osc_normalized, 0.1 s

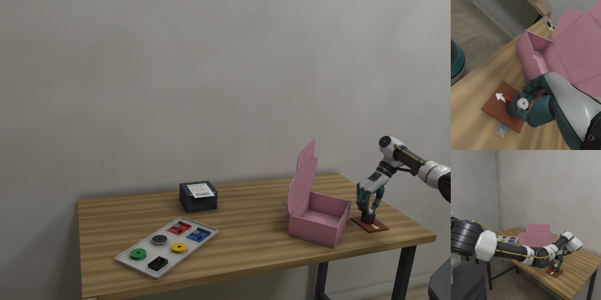R 542 -422 855, 0 0 -100, 33 94 0, 19, tips 15 29 124, 24 64 125, 6 63 125, -10 40 65, -21 40 59. Base. Camera -51 903 1510, 68 -66 -32, -69 -72 4

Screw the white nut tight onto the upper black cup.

[0.000, 0.000, 0.000, 0.003, 0.001, -0.184, 0.96, 0.000, 0.000, 0.000, 0.000, 0.000, 0.000, 0.000, 0.000, 0.000, 0.000, 0.000, 0.000, 0.001, 0.000, -0.008, 0.000, 0.000, 0.000]
